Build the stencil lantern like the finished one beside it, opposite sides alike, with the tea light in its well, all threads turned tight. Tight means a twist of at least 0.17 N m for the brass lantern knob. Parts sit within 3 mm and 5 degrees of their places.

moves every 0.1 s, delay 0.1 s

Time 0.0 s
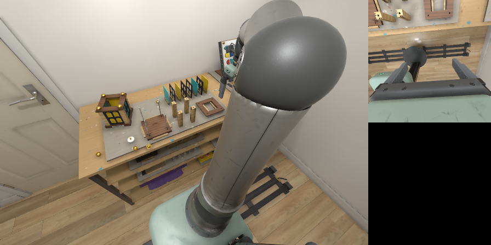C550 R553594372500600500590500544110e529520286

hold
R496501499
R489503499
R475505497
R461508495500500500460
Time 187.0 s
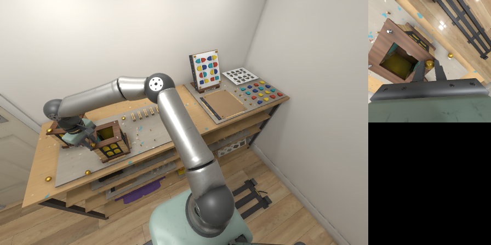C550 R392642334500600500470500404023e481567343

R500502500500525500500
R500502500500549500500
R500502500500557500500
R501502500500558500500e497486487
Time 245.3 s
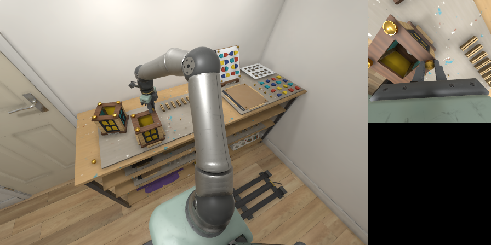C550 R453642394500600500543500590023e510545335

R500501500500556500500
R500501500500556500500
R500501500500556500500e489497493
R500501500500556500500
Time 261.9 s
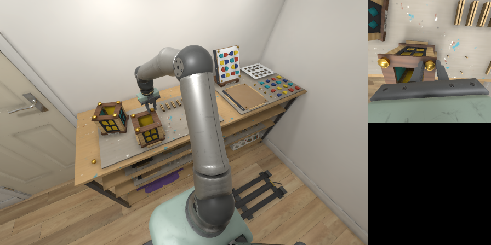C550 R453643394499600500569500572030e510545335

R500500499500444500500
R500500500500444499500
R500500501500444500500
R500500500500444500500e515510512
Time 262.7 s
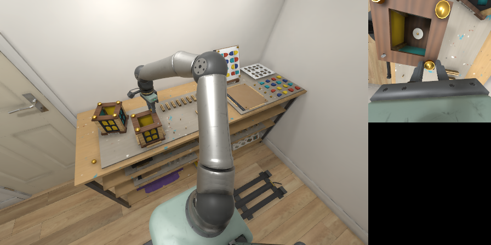C550 R454642394500600500425500567030e520551342

R500501500500444500500e514514511
R500500500500444500500
R500500500500444500500
R500500500500448500500
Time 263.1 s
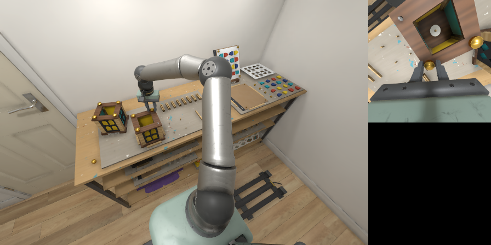C550 R454642394500600500403500477030e526558348

R500500500500468500500
R500500500500489500487
hold
hold
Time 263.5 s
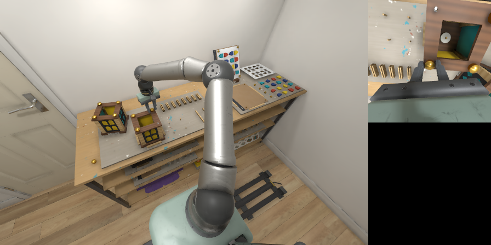C550 R454642394500600500419501441023e528560349

hold
R500500500500500500493
R500500500500500500504
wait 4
R500500500500525500500e498496498
R500500500500549500500
R500500500500557500500
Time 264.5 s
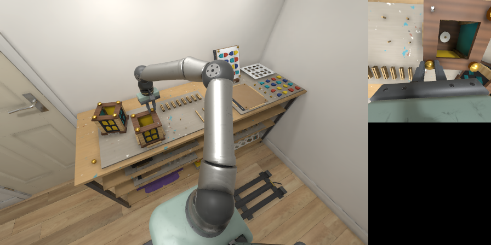C550 R454643394500600500411500454023e527559349

R500500500500557500500
R500500500500557500500
R500500500500558500500
R500500500500558500500e488490490
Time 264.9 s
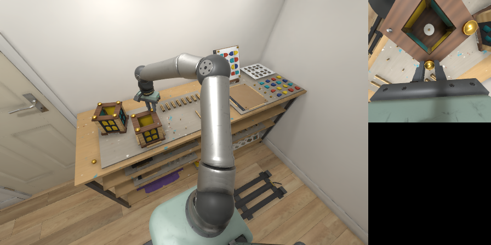C550 R454643394500600500412500548023e520552343

R499500500500557500500
R499500500500557500500
R499500500500558500500
R499500500500558500500
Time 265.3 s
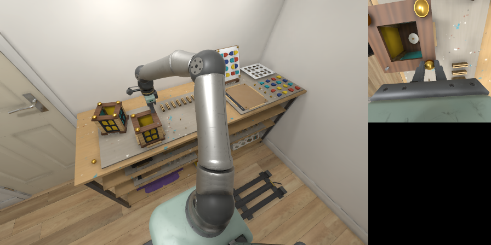C550 R454642394500600500481500598023e514547338

R499500500500557499500
R499500500500557500500e487495492
R499500500500558500500
R499500500500558500500
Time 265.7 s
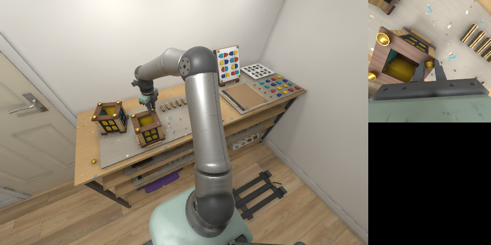C550 R454642394500600500564500577023e508544334

R499500500500557500500
R500500500500557500500
R500500500500557500500
R500500500500558500500e488497494
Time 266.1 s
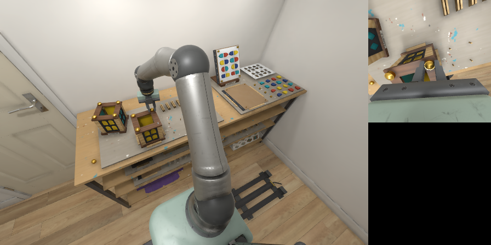C550 R454642394500600500599500512023e503542331

R500500500500554500500
R500500500500534500500
R500500500500513500500
R500500501500503500490
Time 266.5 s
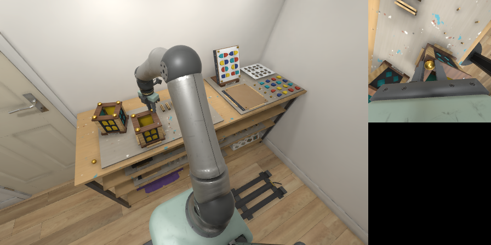C550 R454643394500600500582500443024e499542328

hold
hold
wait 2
R500500501500500500510
hold
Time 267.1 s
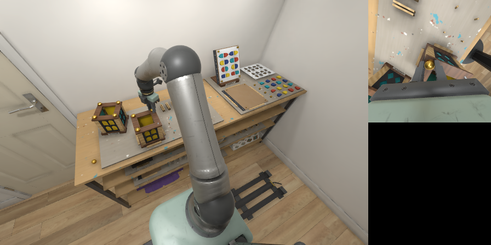C550 R453643394500600500581500442028e499542328

hold
hold
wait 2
R500493499
R498485498500499500500
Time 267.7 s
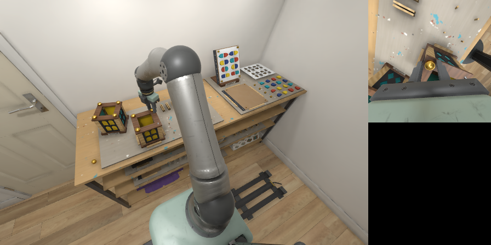C550 R454642394500600500581500442034e499541327

R491477493500494500500
R482475485500487500503
R468484473500477500500
R456497464500468500500
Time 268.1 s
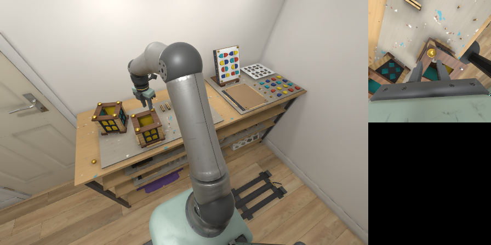C550 R448633390500600500589500454037e499539324

R450508460500463500500
R450514460500462500500
R450518460500461500500e481511504
R450519460500461500500
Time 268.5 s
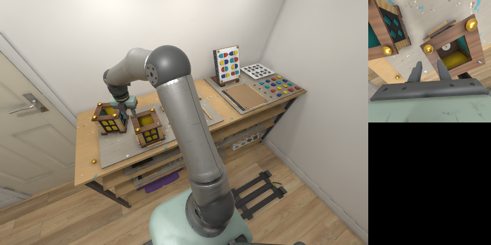C550 R426637372500600500600500509037e492539321

R451519460500461500500
R450519460500461500500
R451520460500462500500
R452521461500462500500
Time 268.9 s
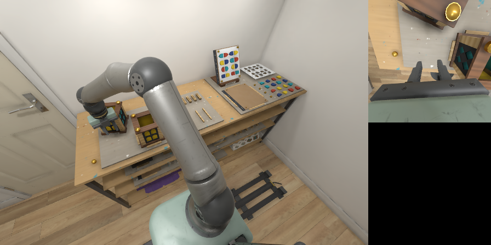C550 R402646352500600500572500569037e478549323

R452524461500461500500
R454528463500462501500
R460532468500467501500e469534502
R467534473500474500500
